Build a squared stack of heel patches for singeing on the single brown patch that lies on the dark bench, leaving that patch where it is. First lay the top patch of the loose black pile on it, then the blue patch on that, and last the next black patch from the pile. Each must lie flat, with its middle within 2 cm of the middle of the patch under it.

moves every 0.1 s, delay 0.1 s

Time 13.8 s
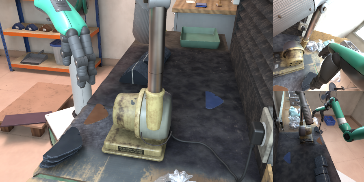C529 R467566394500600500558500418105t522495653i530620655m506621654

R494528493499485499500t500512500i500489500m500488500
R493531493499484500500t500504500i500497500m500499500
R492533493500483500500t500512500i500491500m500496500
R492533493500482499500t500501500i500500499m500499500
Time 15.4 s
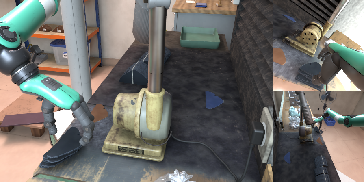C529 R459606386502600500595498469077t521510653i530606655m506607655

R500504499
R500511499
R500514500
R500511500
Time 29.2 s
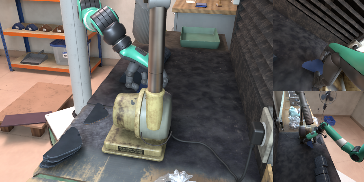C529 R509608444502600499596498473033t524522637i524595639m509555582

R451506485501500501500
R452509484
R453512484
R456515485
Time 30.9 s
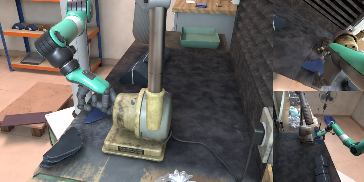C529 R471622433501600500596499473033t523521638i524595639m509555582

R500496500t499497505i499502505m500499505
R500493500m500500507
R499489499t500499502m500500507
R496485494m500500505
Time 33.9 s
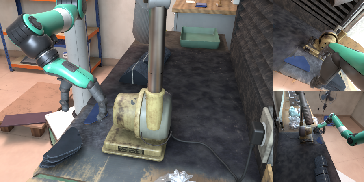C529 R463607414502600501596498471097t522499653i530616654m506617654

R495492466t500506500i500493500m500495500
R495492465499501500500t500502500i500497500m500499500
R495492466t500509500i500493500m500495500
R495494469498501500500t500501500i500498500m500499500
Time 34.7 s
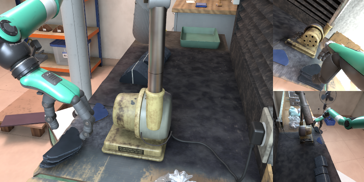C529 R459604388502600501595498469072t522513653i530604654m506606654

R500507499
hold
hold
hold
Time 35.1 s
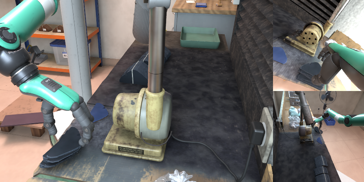C529 R459607386502600500595498469076t522510653i530607654m506606654

R500507501
R499514501
R499514500
R500508499
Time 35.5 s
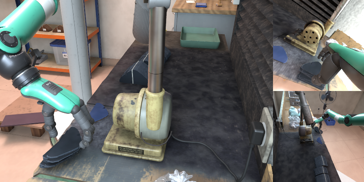C529 R459610387502600500595498469076t522510653i530607654m506606654

R500504500
hold
hold
hold
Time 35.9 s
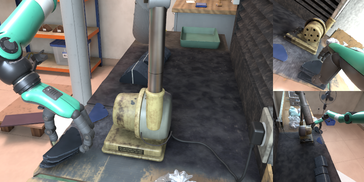C529 R459613386502600500595498469076t522510653i530607654m506606654

Rt500505500i500494500m500494500
R500501500t500511500i500488500m500489500
Rt500512500i500489500m500489500
Rt500503500i500498500m500499500
Rt500502500i500500501m500501500
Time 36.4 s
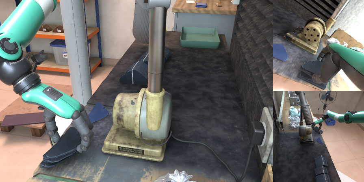C529 R459613386502600500595498469059t522518653i530597654m506597654

Rt500503500i500498500m500500499
Rm500499500
Rt500503499i500497499m500498500
Rt500504499
hold
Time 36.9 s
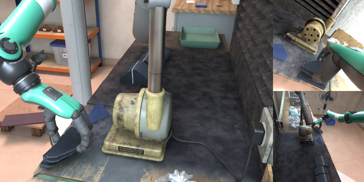C529 R459613386502600500595498469059t522518653i530597655m506598654

hold
hold
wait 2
R500497500
R500494500
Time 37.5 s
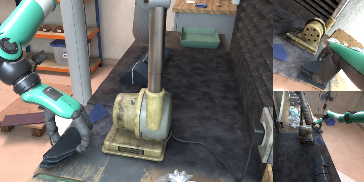C529 R459613386502600500595498469058t522518653i530597654m506597654

R501492500
R501489500
R500491500
R500496500
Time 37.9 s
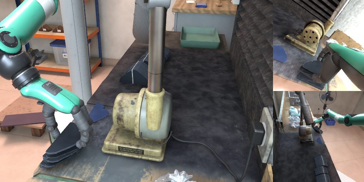C529 R459609387502600500595498469058t522518653i530597654m506597654

hold
hold
hold
R500505500
R500510500
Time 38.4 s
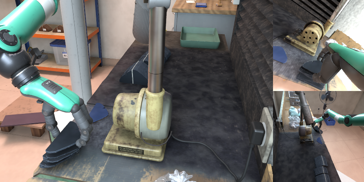C529 R459609386502600500595498469058t522518653i530597654m506597654

R500510500
R500507500
hold
hold
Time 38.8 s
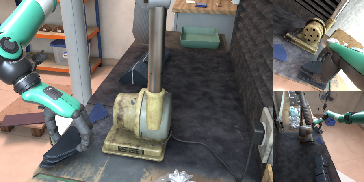C529 R459613386502600500595498469058t522518653i530597654m506597654

hold
Rt500502500i500499500m500499500
Rt500499500i500499500m500499500
Ri500501500m500501500
Rt500498500i500502500m500502500
Rt500498500i500503500m500503500
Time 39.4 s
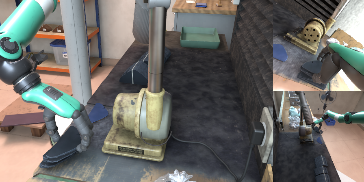C529 R459613386502600500595498469060t521517653i530598654m506598654

Rt500497500i500503500m500503500
Ri500503500m500503500
hold
hold
Ri500501500m500501500
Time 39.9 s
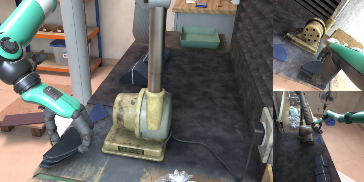C529 R459613386502600500595498469068t521514653i530602654m506602654

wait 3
Rt500506500i500495500m500495500
hold
Ri500495500m500495500
Rt500499500i500495500m500495500
Rt500502500i500498500m500499500
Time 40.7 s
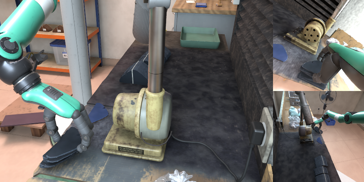C529 R459613386502600500595498469059t521518653i530598654m506598655

Rt500504500m500501500
Rt500506500m500500499
Ri500499500m500499500
R500498500t500504500i500498500
R500495500
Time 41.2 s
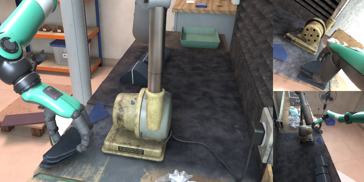C529 R459612386502600500595498469058t521519653i530597654m506598655

R500491500
R500488499
R500491500
hold
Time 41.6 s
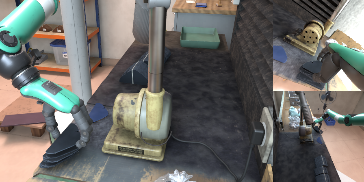C529 R459608386502600500595498469058t521519653i530597655m506598655

R500499500
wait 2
R502495507
R503491516
R505494528500499500500
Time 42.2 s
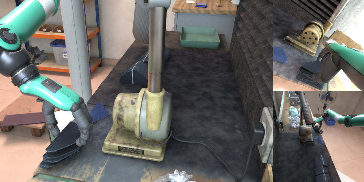C529 R459607387502600500595498469058t521519653i530597655m506598655

R508498537
R510501545501498500500
R511502548500497500500
R512505549500497500500
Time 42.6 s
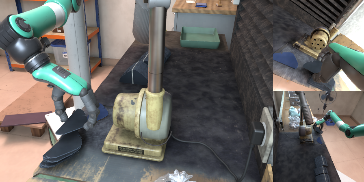C529 R462605402502600499596498471058t521519653i530597655m506598655

R513508549500498500500
R514514546499498500500
R514519542499498500500
R512523533499498500500
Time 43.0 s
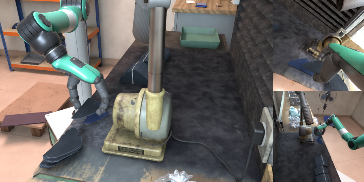C529 R468609423501600497597498474058t521519653i530597655m506598655

R509523523
R505519513
R502513506
R501506502
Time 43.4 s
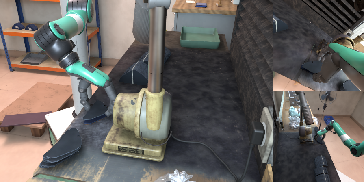C529 R472618434501600496597498476058t521519653i530597655m506598655

R500502501
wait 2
R500500500t500502500
R500499500t500501500i500499500m500499500
R500498500t500499500i500501500m500501500
R500497500t500499500i500502500m500502500
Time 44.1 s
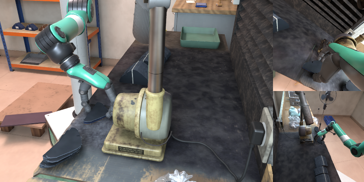C529 R472620434501600496597498476058t521519654i530597655m506598655

R500493500t500498500i500502500m500503500
R500488500t500497500i500503500m500503500
R497481501t500496500i500503500m500503500
R493475502
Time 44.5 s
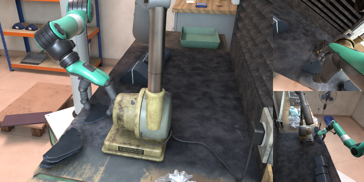C529 R472616434501600496597498476063t521516653i530600655m505601655

R489471503t500499500
R486470503
R487474503
R490480502
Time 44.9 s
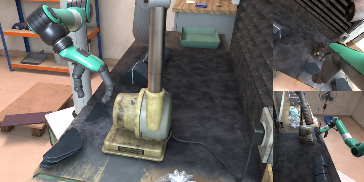C529 R467604435501600496597497476067t521514653i530602655m505602655

R495488501
hold
hold
hold
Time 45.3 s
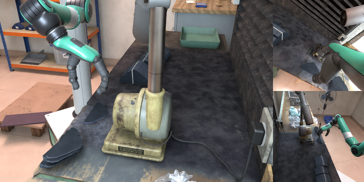C529 R464599436501600496597498476067t521514653i530602655m505602655

R500500500
hold
hold
hold
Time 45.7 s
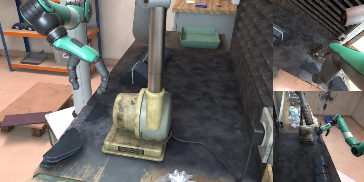C529 R464599436501600496597498476067t521514653i530602655m505602655

hold
hold
hold
hold
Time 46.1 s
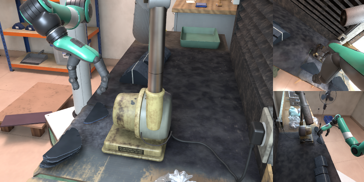C529 R464599436501600496597498476067t521514653i530602655m505602655

done
